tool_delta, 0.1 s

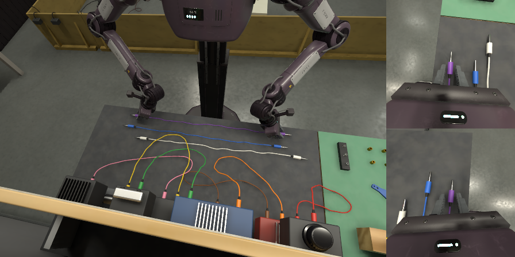R -334 866 526, -57 82 1, 1 -1 100, 28. L 331 866 403, 57 82 -10, -18 0 -98, 24. Base. Camera 1731, -7 89 45, 100 7 0

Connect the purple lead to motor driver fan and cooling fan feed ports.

R500500500500500500472 L499500500500500500476 B500500500
